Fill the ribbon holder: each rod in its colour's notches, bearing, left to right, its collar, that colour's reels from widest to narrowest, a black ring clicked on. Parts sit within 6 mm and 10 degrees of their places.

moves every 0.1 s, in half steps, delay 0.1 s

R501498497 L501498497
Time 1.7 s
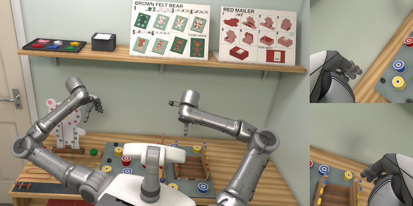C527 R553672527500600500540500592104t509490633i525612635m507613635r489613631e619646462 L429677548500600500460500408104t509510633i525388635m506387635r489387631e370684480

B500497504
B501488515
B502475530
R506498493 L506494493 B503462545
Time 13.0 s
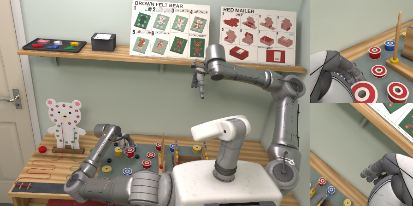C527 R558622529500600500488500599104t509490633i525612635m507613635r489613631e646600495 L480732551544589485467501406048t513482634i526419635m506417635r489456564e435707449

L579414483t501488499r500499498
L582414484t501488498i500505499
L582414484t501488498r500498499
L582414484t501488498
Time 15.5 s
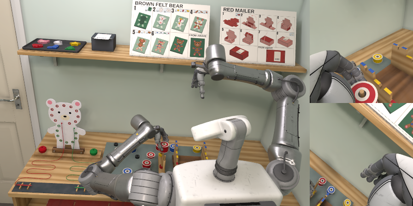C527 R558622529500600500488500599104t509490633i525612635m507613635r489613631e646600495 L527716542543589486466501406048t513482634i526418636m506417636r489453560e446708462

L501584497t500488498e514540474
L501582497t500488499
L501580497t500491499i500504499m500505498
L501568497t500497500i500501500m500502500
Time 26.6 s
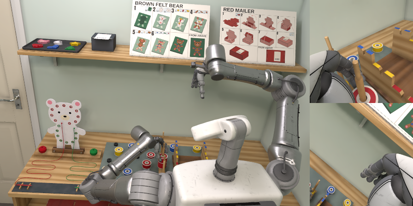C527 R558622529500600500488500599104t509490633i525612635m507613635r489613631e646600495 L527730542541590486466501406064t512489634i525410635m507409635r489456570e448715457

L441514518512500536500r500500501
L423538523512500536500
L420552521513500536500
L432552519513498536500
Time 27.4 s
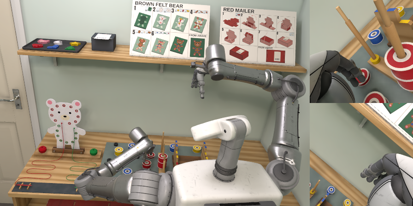C527 R558622529500600500488500599104t509490633i525612635m507613635r489613631e646600495 L505742549502600500467500406064t512489634i525410635m507409635r489457571e443711456

L501500497
hold
hold
hold
L502520499
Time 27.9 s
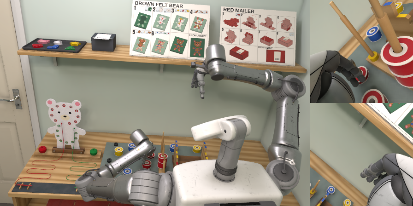C527 R558622529500600500488500599104t509490633i525612635m507613635r489613631e646600495 L505744549500600500467500406064t512489634i525410635m507409635r489457571e444712456

L502540499
L502550499
L502542499t500498500i500502500m500502500
L501528497t501495500i500505500m500505500
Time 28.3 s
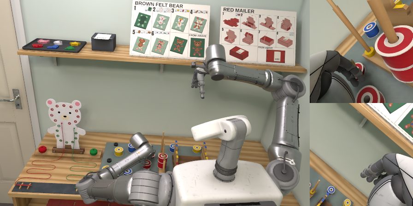C527 R558622529500600500488500599104t509490633i525612635m507613635r489613631e646600495 L505750549500600500467500406064t512489634i525410635m507409635r489457571e445714455

L501510497t501492500i500508500m500509500
Lt502491500i500505500m500505500
Lt501496500i500505500m500505500
Lt500499500i500501500m500501500
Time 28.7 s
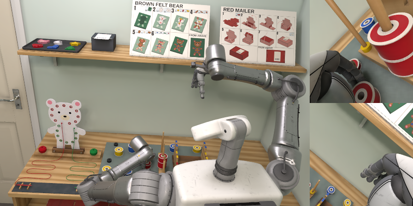C527 R558622529500600500488500599104t509490633i525612635m507613635r489613631e646600495 L505754549500600500467500406051t513483634i525416635m507416636r489457571e446716453

Lt500495499i500503500m500504499r500500498
L501494497t500490498i500504499m500505498r500500497
L501474497t500489498i500505499r500500497
L501450497t501488499i499506500m500506499r500500497
L506420498t500488499i499506500r500500497
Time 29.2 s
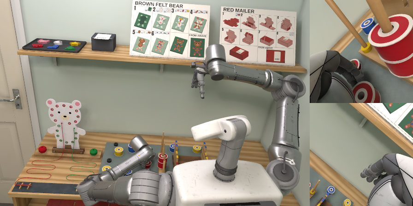C527 R558622529500600500488500599104t509490633i525612635m507613635r489613631e646600495 L505752549500600500467500406048t513482634i526418635m507418635r489457569e445716454

L511402496t500489499r500500497
L519390493t500489499r500499497
L524390491t500489499r500499497
L526392490t500488499r500499497
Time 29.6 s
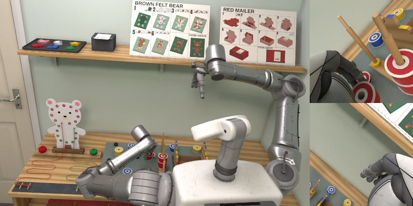C527 R558622529500600500488500599104t509490633i525612635m507613635r489613631e646600495 L506734549500600501467501406048t513482634i525418636m507418635r489456565e443708459

L528392489t500488498r500499497e502444544
L530394489t500488498
L536398487t500488498r500499499
L551418481t500489499r500498499
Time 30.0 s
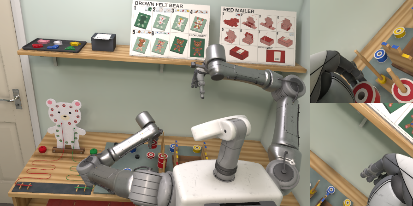C527 R558622529500600500488500599104t509490633i525612635m507613635r489613631e646600495 L512713547500600501467501406048t513482634i525418636m507418635r489455561e444698467

L566442477t500489499
L566476477t500488499
L553496482t500488498
L530506489t500488498
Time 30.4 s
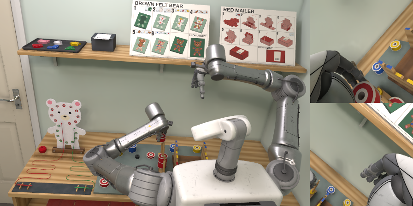C527 R558622529500600500488500599104t509490633i525612635m507613635r489613631e646600495 L523700543500600501467501406048t513482634i525418636m507418635r489453560e450692476

L511502494t500488498
Lt500489499
Lt500489499
L499500498t500488499
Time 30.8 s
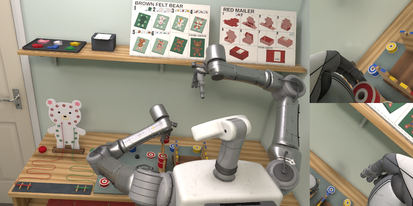C527 R558622529500600500488500599104t509490633i525612635m507613635r489613631e646600495 L527701542500600500467500406048t513482634i525418636m507418635r489453560e452693477

L500510500499500496500t500488498
L498522501498500494500t500488498
L499534498t500488498
L499544498t500489498
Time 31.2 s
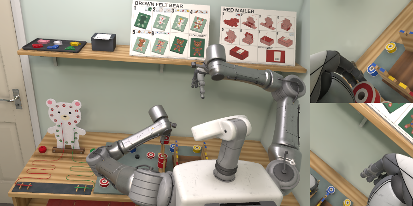C527 R558622529500600500488500599104t509490633i525612635m507613635r489613631e646600495 L527704542502600499467500406048t513482634i525418636m507418635r489453560e451695476

L501548497t500489498
L501552497t500488499
L501560497t500488499
L501570497t500491499i500505499m500504499
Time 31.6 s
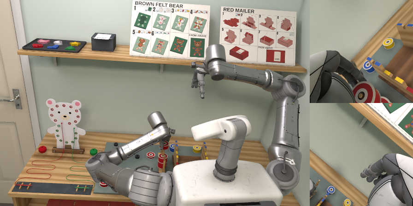C527 R558622529500600500488500599104t509490633i525612635m507613635r489613631e646600495 L527713542502600499467500406048t513482634i525418636m507418635r489453560e451700472

L501564497t500497500i500502500m500502500
L501548497t500500499i500499500m500499500
L501526497t500501500
Li500499500m500499500
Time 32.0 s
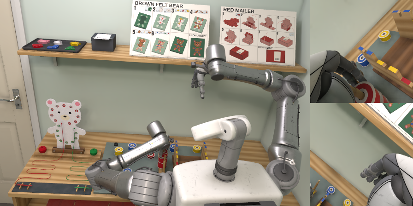C527 R558622529500600500488500599104t509490633i525612635m507613635r489613631e646600495 L527726542503600499467500406050t513483634i526417636m507417636r489453560e451707467

Lt500501500i500499500m500499500
Lt500503500i500497500m500497500
Lt499506500i500493500m500493500r500502503
Lt499504500r500503507
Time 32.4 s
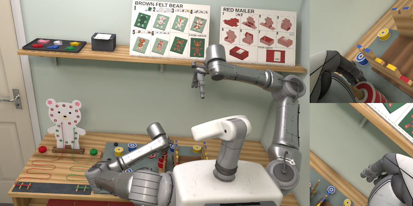C527 R558622529500600500488500599104t509490633i525612635m507613635r489613631e646600495 L527728542503600499467500406054t513485634i526415636m507415636r489453560e452708467

Lr500503507
Lr500501506
L501486497r500500504
L502462499r500500503
